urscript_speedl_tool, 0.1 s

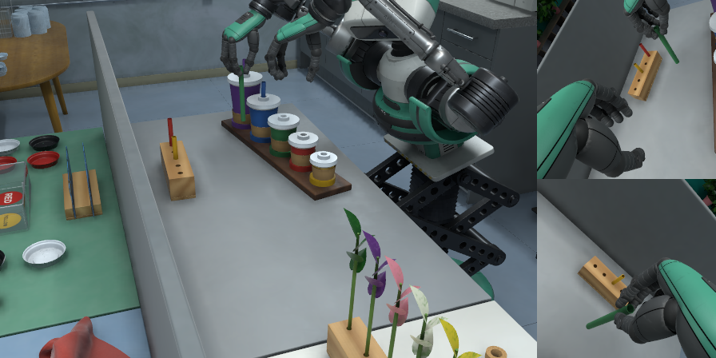R -65 438 1355, -1 100 0, -89 -1 -46, 5, tips 15 37 124, 21 56 125, 4 58 125, -12 52 122, -27 54 110. L 56 383 1159, 0 100 0, 90 0 -44, 44, tips 15 -17 124, 21 -76 126, 4 -76 125, -12 -77 122, -28 -79 110. Base. Camera 1495, 0 48 88, 100 0 0

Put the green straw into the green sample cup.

speedl(in_tool([-0.038, -0.227, -0.016, 0.01, -0.01, -0.14]), a=5) # right
rq_move(255) # right
set_thumb([0.000, 0.000, 0.000]) # right
set_index([0.000, 0.000, 0.000]) # right
set_middle([0.000, 0.000, 0.000]) # right
set_ring([0.000, 0.000, 0.000]) # right
set_little([0.000, 0.000, 0.000]) # right
speedl(in_tool([0.000, 0.000, 0.000, 0.00, 0.00, 0.00]), a=5) # left
rq_move(139) # left
set_thumb([0.000, 0.000, 0.000]) # left
set_index([0.000, 0.000, 0.000]) # left
set_middle([0.000, 0.000, 0.000]) # left
set_ring([0.000, 0.000, 0.000]) # left
set_little([0.000, 0.000, 0.000]) # left
set_base([0.000, 0.000, 0.00])
